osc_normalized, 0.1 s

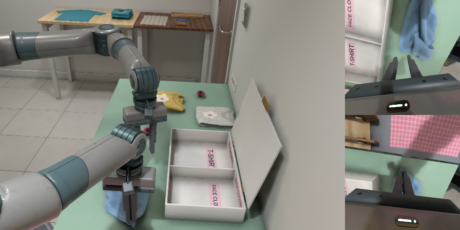R 641 -163 39, 0 0 -100, -100 1 0, 4. L 654 65 89, -1 0 -100, -93 -37 1, 34. Base. Camera 747 -707 723, -1 84 -54, 100 3 4

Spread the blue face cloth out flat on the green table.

[0.000, -0.002, -0.001, 0.000, 0.000, 0.000, 1.00, -0.011, -0.024, -0.067, 0.001, 0.003, -0.009, 0.46, 0.000, 0.000, 0.000]
